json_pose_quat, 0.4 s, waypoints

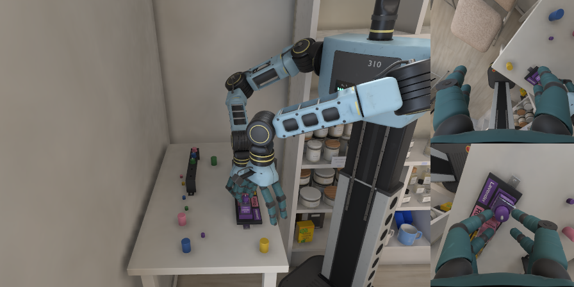R 401 -207 94, -1 0 -100, 100 -9 -1, 29, tips 18 -23 131, 19 23 131, -19 22 131, -19 -23 131. L 520 0 243, 0 0 -100, 0 -100 0, 112, tips 19 66 131, 19 -66 131, -19 -66 131, -19 66 131. Base. Camera 958 430 741, -51 -73 -46, -81 59 -4
{"right": {"position": [0.401, -0.207, 0.094], "rotation": [0.004, -0.737, -0.676, 0.002], "gripper": 0.029, "thumb": [0.018, -0.023, 0.131], "index": [0.019, 0.023, 0.131], "middle": [-0.019, 0.022, 0.131], "ring": [-0.019, -0.023, 0.131]}, "left": {"position": [0.520, 0.000, 0.243], "rotation": [0.001, -1.000, 0.000, 0.001], "gripper": 0.112, "thumb": [0.019, 0.066, 0.131], "index": [0.019, -0.066, 0.131], "middle": [-0.019, -0.066, 0.131], "ring": [-0.019, 0.066, 0.131]}, "base": [0.000, 0.000, 0.000]}

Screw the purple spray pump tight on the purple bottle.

{"right": {"position": [0.401, -0.208, 0.094], "rotation": [0.001, -0.737, -0.676, 0.001], "gripper": 0.004, "thumb": [0.018, -0.015, 0.130], "index": [0.019, 0.014, 0.129], "middle": [-0.019, 0.014, 0.129], "ring": [-0.019, -0.013, 0.129]}, "left": {"position": [0.520, 0.000, 0.242], "rotation": [0.000, -1.000, 0.000, 0.002]}}
